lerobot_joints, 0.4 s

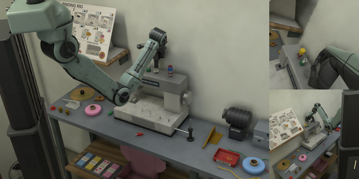R joints -35 30 102 28 -101 -33, 507 428 332, 1 4 -100, 16 99 4, 11, tips 22 35 129, 24 76 131, 8 54 76, -13 51 68. Torso joints 711. Base. Camera 288 -1256 1205, 4 86 -52, 99 -10 -9
{"j1.pos": -34.7, "j2.pos": 30.3, "j3.pos": 102.1, "j4.pos": 27.8, "j5.pos": -101.1, "j6.pos": -32.6, "grip.pos": 9, "thumb_x.pos": 22.2, "thumb_y.pos": 34.8, "thumb_z.pos": 129.1, "index_x.pos": 24.4, "index_y.pos": 75.6, "index_z.pos": 131.1, "middle_x.pos": 7.8, "middle_y.pos": 53.8, "middle_z.pos": 76.3, "ring_x.pos": -13.3, "ring_y.pos": 50.8, "ring_z.pos": 67.7, "t1.pos": 711.1, "forward.pos": 0.0, "left.pos": 0.0, "turn_left.pos": 0.0}

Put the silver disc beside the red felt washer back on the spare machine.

{"j1.pos": -34.6, "j2.pos": 29.8, "j3.pos": 101.6, "j4.pos": 27.8, "j5.pos": -100.3, "j6.pos": -33.2, "grip.pos": 0, "thumb_x.pos": 23.2, "thumb_y.pos": 42.3, "thumb_z.pos": 125.8, "index_x.pos": 25.0, "index_y.pos": 68.4, "index_z.pos": 127.6, "middle_x.pos": 7.8, "middle_y.pos": 53.6, "middle_z.pos": 77.1, "ring_x.pos": -13.3, "ring_y.pos": 50.7, "ring_z.pos": 68.2, "t1.pos": 711.1, "forward.pos": 0.1, "left.pos": 0.0, "turn_left.pos": 0.0}
